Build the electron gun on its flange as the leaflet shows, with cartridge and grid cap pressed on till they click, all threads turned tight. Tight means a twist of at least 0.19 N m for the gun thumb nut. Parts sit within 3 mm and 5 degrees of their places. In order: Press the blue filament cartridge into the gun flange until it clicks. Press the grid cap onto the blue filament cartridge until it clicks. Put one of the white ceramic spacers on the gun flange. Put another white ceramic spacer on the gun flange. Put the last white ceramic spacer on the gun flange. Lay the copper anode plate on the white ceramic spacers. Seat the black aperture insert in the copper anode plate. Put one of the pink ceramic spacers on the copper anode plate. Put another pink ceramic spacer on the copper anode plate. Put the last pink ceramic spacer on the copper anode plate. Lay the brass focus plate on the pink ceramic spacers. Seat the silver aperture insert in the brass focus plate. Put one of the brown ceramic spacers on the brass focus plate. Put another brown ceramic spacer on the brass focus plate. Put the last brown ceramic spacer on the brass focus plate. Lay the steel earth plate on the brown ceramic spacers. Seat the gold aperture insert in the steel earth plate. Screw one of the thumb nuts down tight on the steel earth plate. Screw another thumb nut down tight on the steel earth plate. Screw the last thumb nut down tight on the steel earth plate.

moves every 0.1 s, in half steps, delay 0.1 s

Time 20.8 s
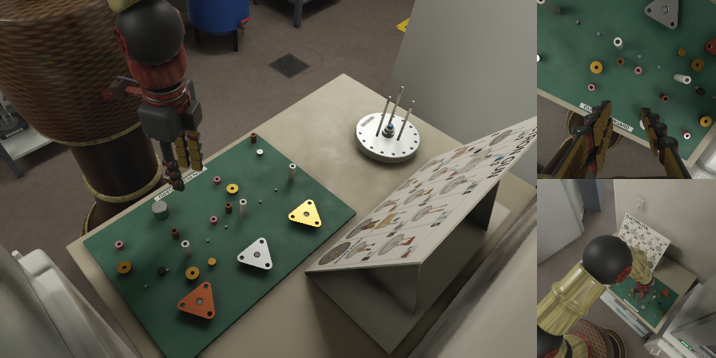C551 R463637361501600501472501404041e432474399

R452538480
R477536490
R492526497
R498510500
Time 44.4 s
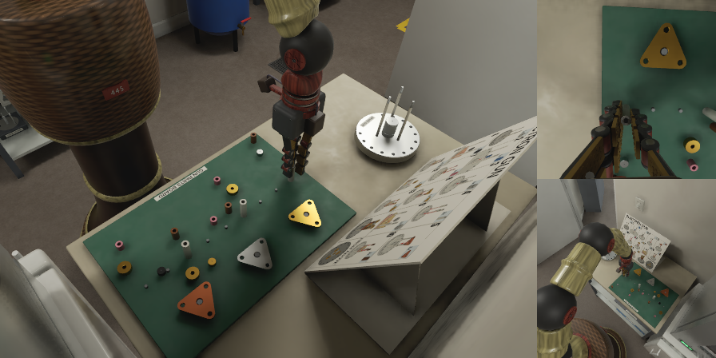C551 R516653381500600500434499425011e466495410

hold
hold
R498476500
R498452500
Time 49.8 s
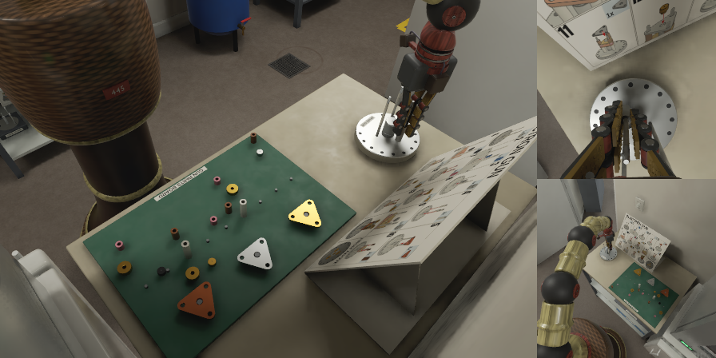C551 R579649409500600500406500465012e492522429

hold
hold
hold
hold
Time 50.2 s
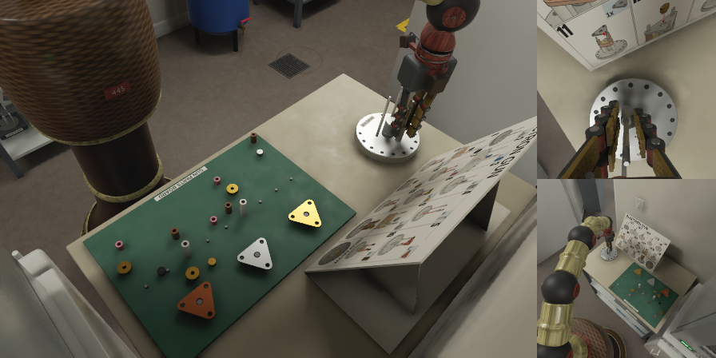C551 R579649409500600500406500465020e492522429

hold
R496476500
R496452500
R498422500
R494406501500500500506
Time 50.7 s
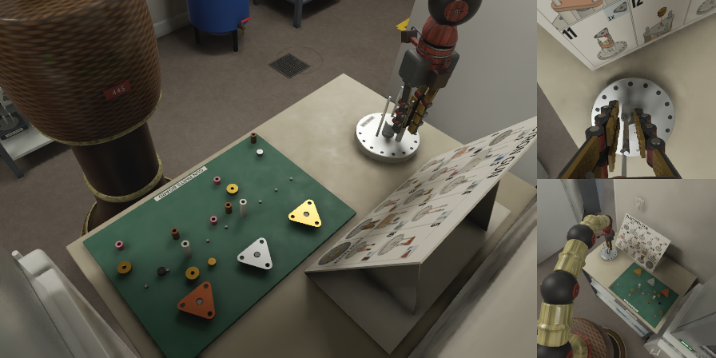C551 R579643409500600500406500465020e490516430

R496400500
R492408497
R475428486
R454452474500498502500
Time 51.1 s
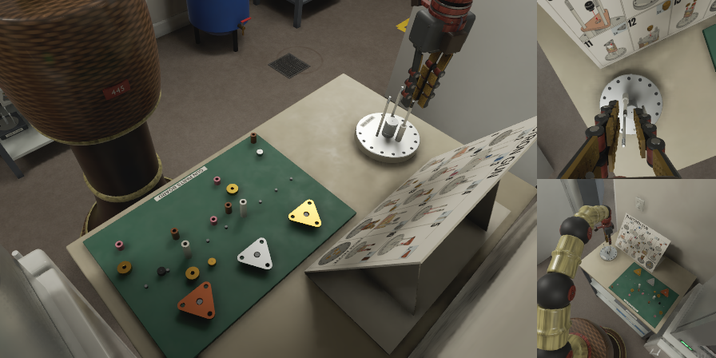C551 R578625409501600500406501465020e487505430

R430480460502496502500
R413498451502494500500
R407510448500494500500
R407512450500492502500
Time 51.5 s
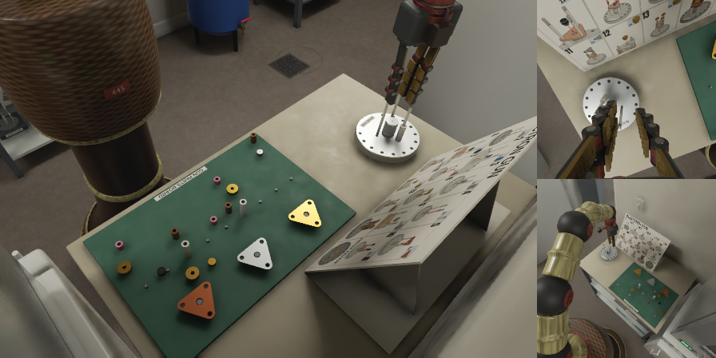C551 R563621399501600500408501462026e476492425

R409514450500492502500
R409514450498494500500
R409514450498494500500
R407512450500492502500
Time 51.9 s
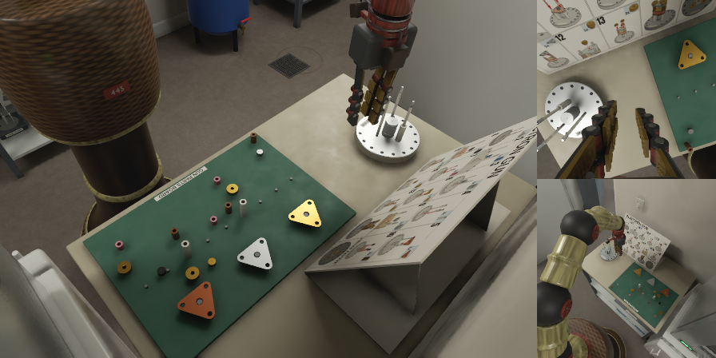C551 R543624388501600500410501457026e467485419

R407512448500492502500
R409514448500492502500
R409514450500492500500
R409514450500494500500
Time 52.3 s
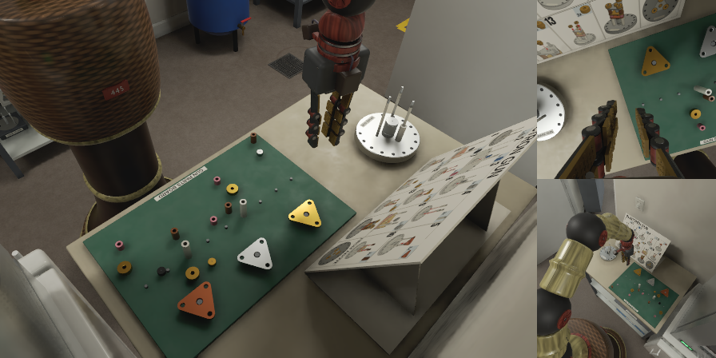C551 R524628376501600500412501452026e459482411

R409512448498494502500
R409514450498492502500
R411514452500492500500
R416518453500494500500
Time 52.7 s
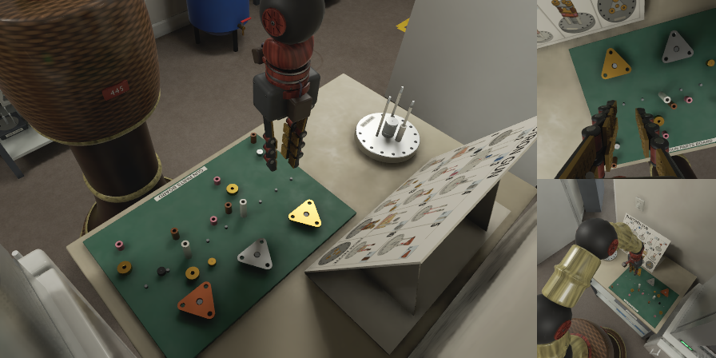C551 R505632365501600500415501447026e450480404

R432526462
R454536476
R475536490
R492526497
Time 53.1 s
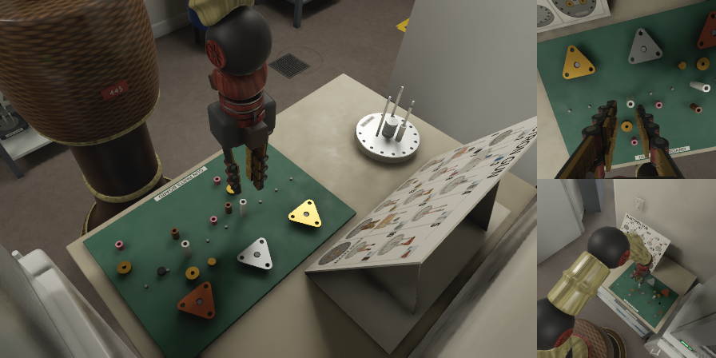C551 R492639358501600501416501445026e448484398

R498512500
hold
hold
hold
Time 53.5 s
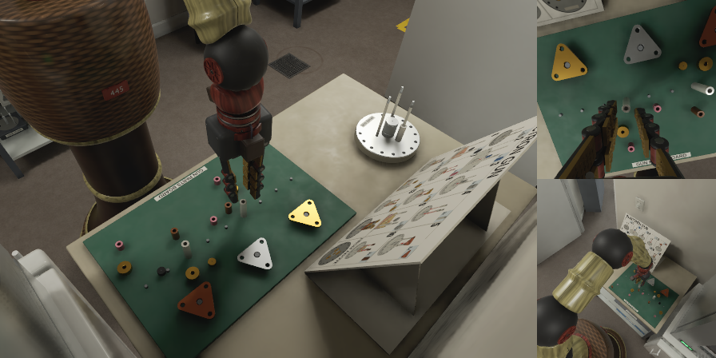C551 R492642357500600500416500445026e448485398

R496512500
R498530500500498500500
R498540500
R498538500
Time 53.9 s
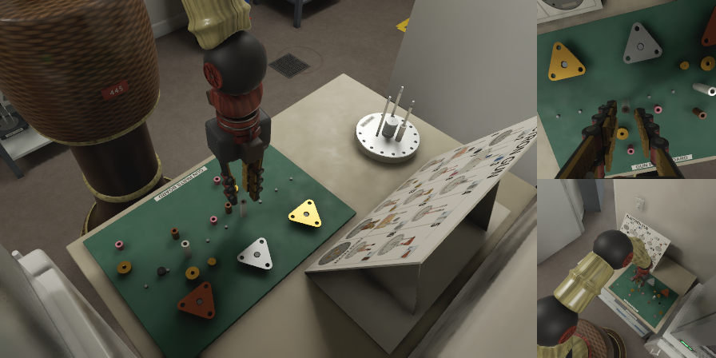C551 R492646357500600500417500445026e450490396

R496528500
R496516500
R496504500
hold
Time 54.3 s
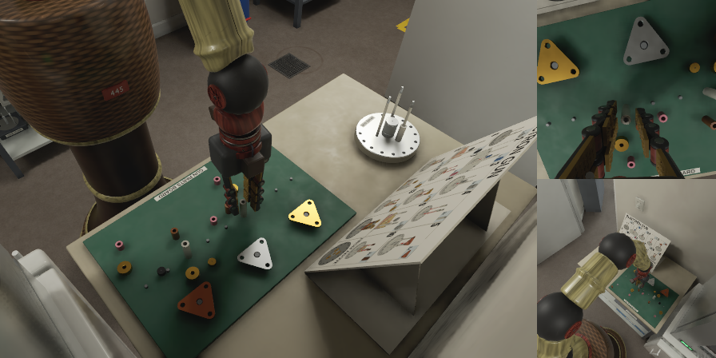C551 R492652357500600500417500445026e452493394

hold
R498498500500500500474
hold
hold
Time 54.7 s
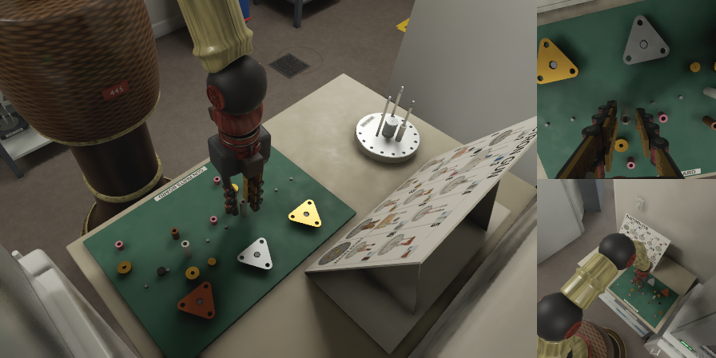C551 R492653357500600500417500445026e452493394

hold
R496496502
hold
hold
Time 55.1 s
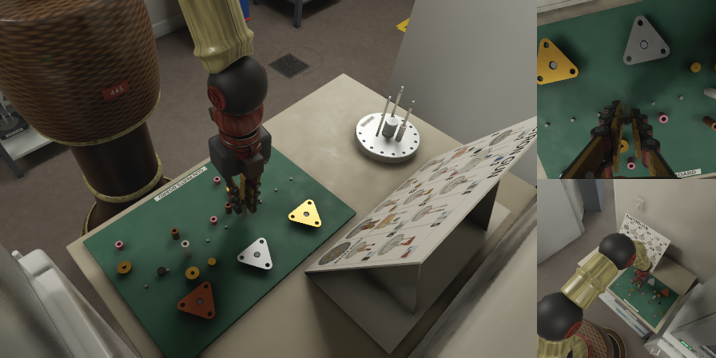C551 R492653357500600500417500445012e452493394

hold
hold
hold
hold
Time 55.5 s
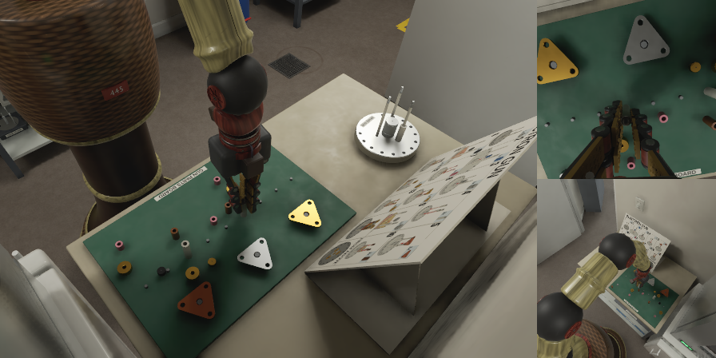C551 R492653357500600500417500445011e452493394

hold
R498476500
R500454502
R509432509500502500500
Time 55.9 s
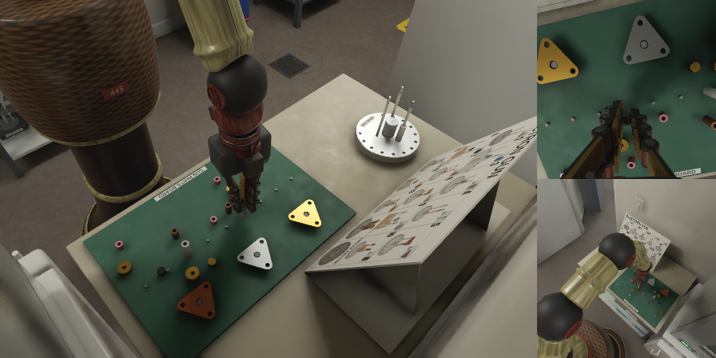C551 R492650357500600500417500445010e450490396

R524424522500504500500
R548432538500506500500
R569448550500508500500
R577462557500512502500
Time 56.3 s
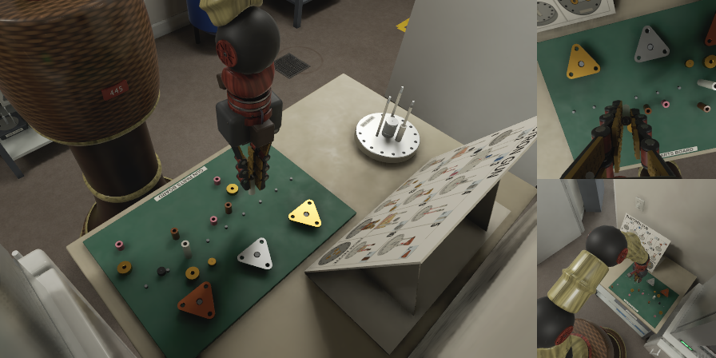C551 R499636364500600499415500448010e452481405

R580468559502512500500
R580472559502512498500
R578472559502512498500
R578470561500512498500
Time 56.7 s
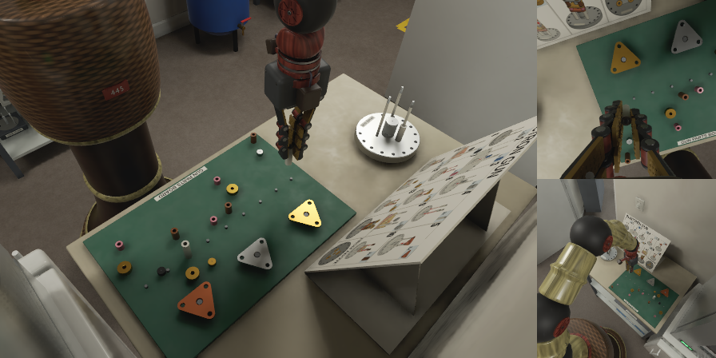C551 R518630377500600500410499456010e459481414

R578470561500512498500
R580472561500512500500
R580472561502512500500
R578472561502512498500
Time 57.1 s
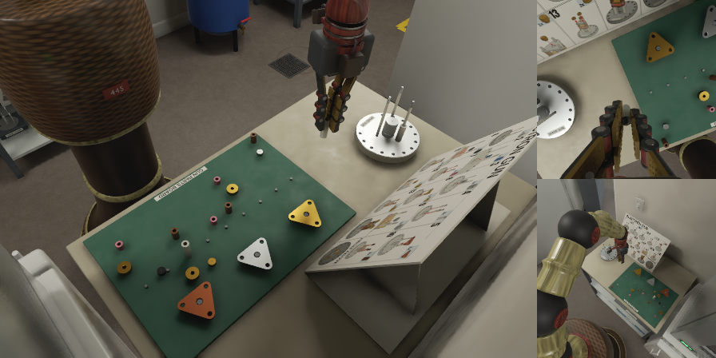C551 R535624390499600499407499464010e466483422

R578470559502512498500
R578470561500512498500
R578470561500512498500
R578472561500512498500
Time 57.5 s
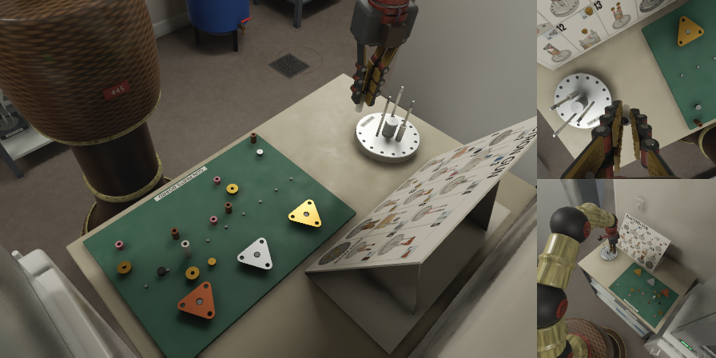C551 R551619402500600499404499472010e471485428

R578472559502512498500
R569474554502510498500
R558480545500506498500
R541498534500504498500
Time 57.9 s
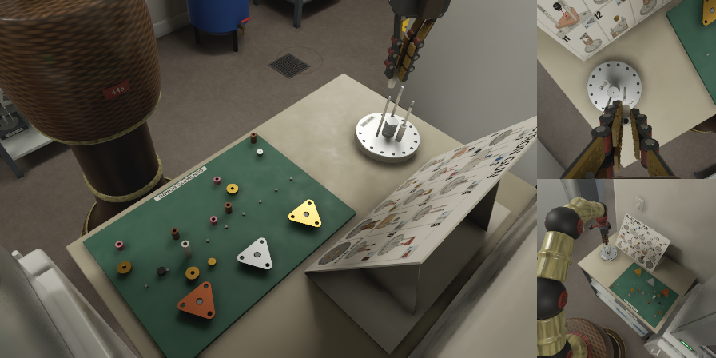C551 R570613416500600500402500481010e480492436

R524516522
R509526511
R502522502
R496510500
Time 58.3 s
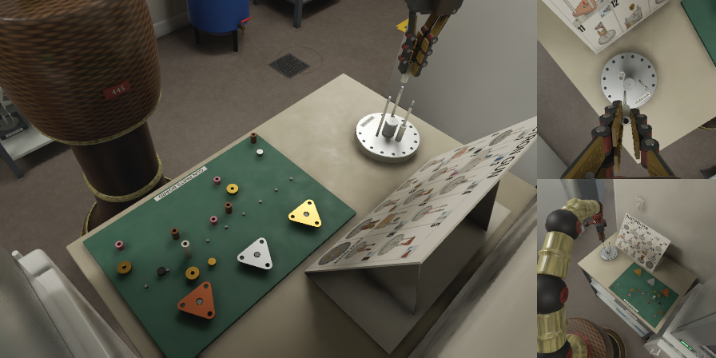C551 R576618421500600500402500482010e484497437

R496500500
R496496500500500500500
R496496500
hold
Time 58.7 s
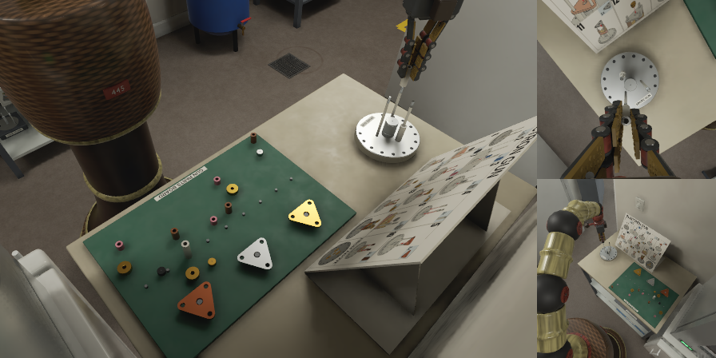C551 R575619421500600500402500482010e484498437

hold
R496498498
R498500498
R498504500
R496506500
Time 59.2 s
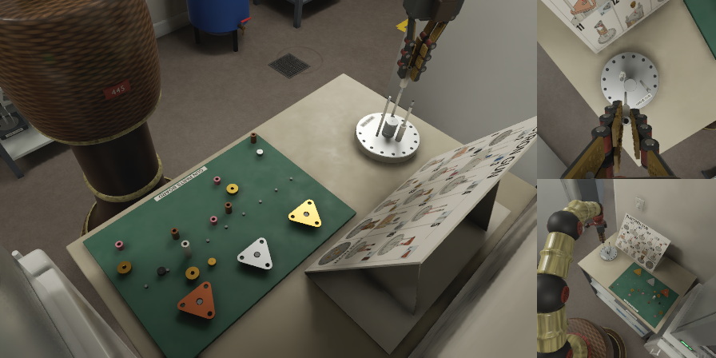C551 R576619420500600500402500482010e484498437

R496506500
R496504500
hold
hold
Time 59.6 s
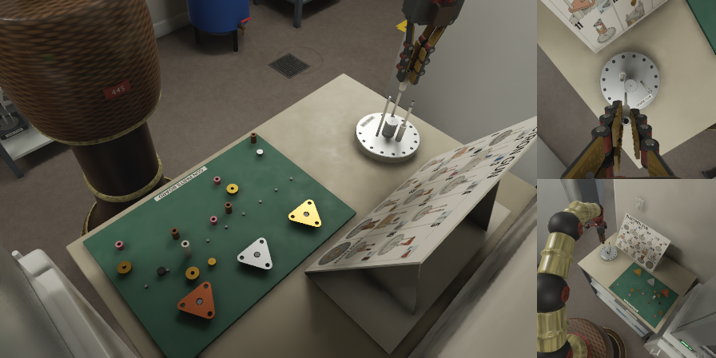C551 R576621420500600500402500482010e485499437

hold
R496516500
R496538500
R496554500
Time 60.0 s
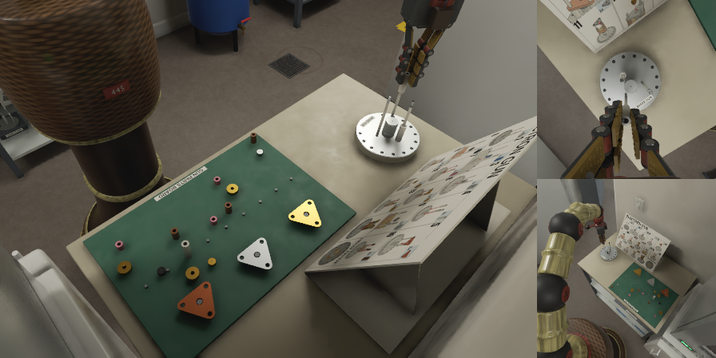C551 R576624420500600500402500482010e485500437

R498558498
R496560500
R496560500
R496556500
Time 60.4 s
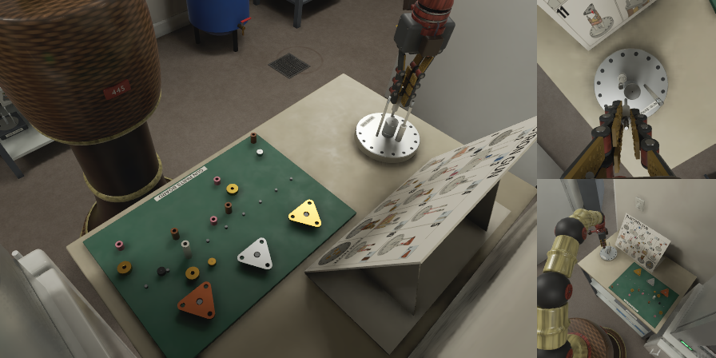C551 R576638420499600500402499482010e488509436

R496550498
R496536500
R496520500
R496506500
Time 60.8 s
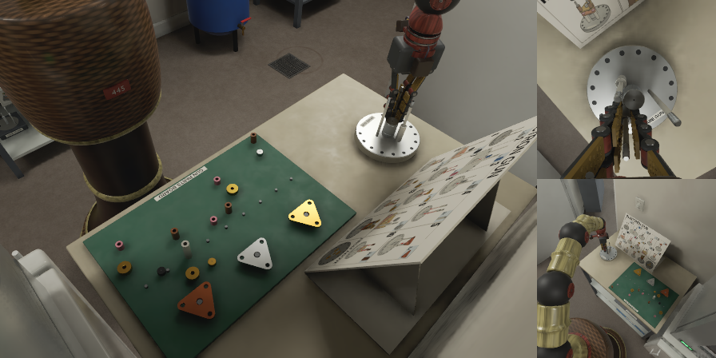C551 R576648420500600500402500482010e491516436

hold
hold
R496500500500500500510
hold
hold
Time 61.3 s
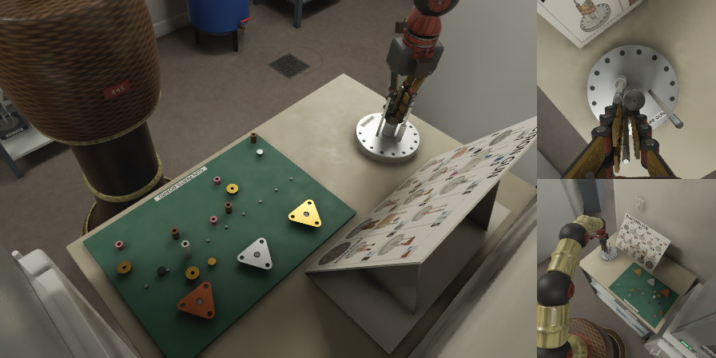C551 R576649420500600500402500482010e491517436

hold
R496494500
hold
hold
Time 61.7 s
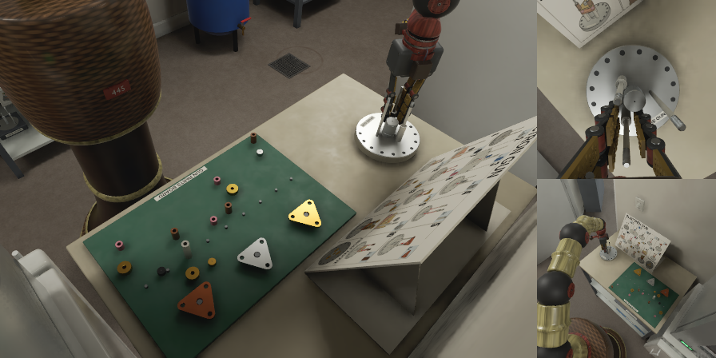C551 R576649420500600500402500482020e491517436

hold
hold
hold
hold
R496476500
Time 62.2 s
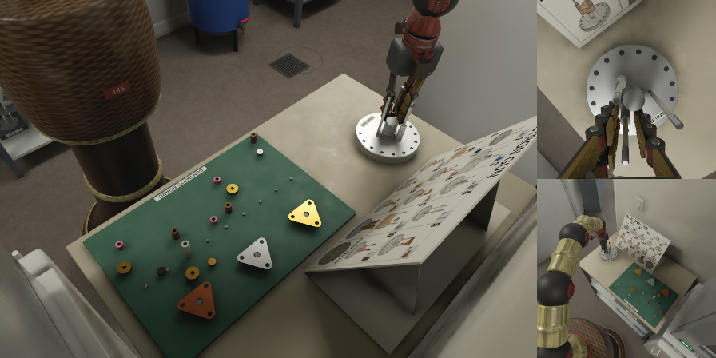C551 R576649420500600500402500482020e491517436

R496452500
R498422500
R494406501500500502506
R496398498
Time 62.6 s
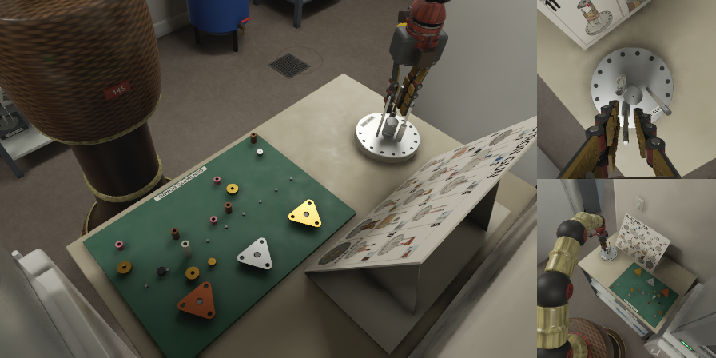C551 R576638420500600500402500482020e488507436

R491406495
R474428482500498500500
R453452466500496500500
R431478450502490502500
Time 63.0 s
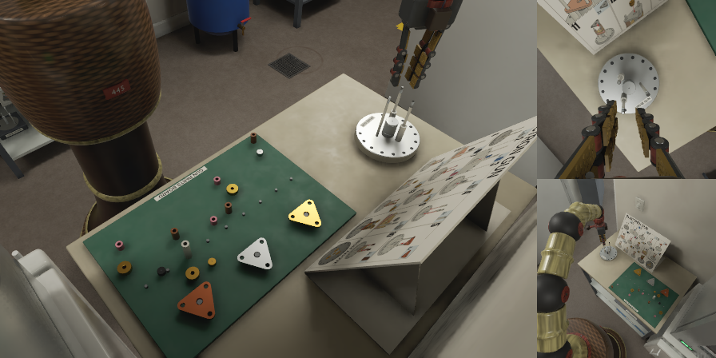C551 R574621419501600499402500481026e483497436

R420496439502484502500
R414508435500480500500
R414508435500478500500
R416508435500478502500
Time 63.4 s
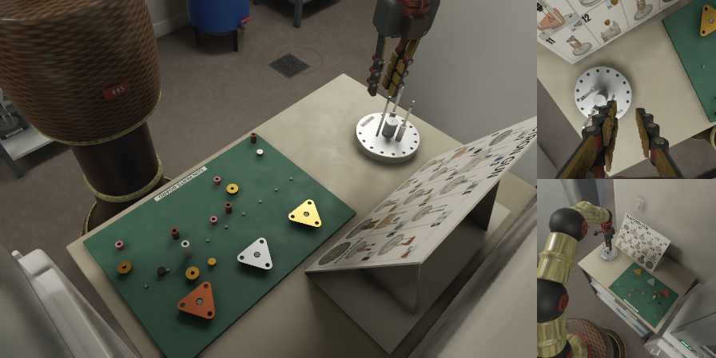C551 R556621404501600500405501469026e473487427

R416510435498478502500
R414510437498478500500
R414508437500478500500
R414508435500476502500
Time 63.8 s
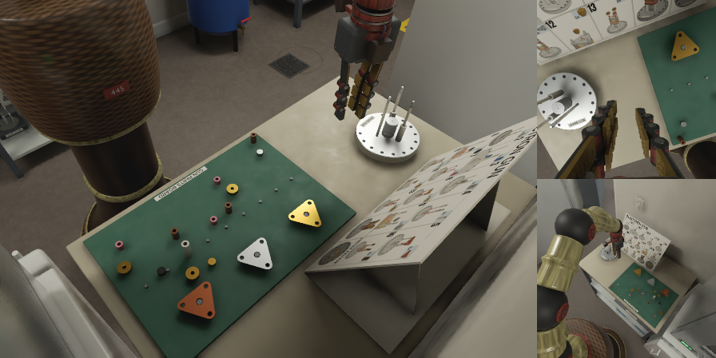C551 R538623390501600500412501453026e464482420

R416508435500476502500
R416510437498478500500
R416510437498478500500
R414508435500478502500
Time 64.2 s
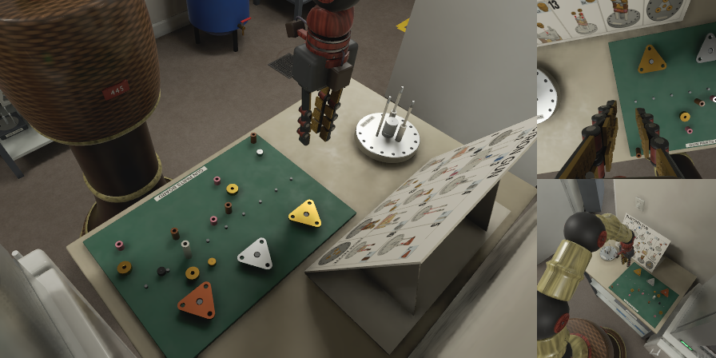C551 R520626376501600500421501439026e456479412

R414510435500478502500
R416510435498478500500
R416508437498478500500
R414510437498478502500
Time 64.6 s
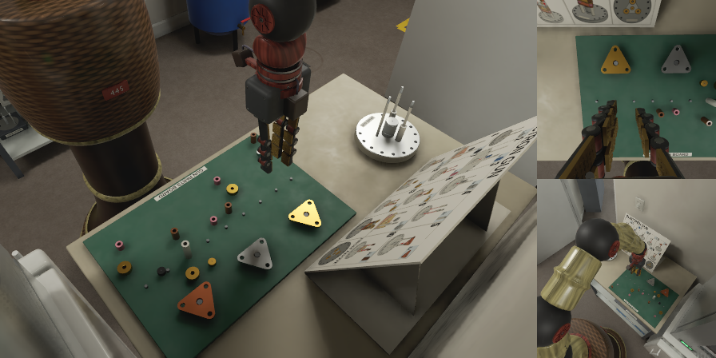C551 R502629361501600500433501426026e448479403

R416510435498476500500
R416510435500478500500
R416508437500478502500
R418510437498482502500
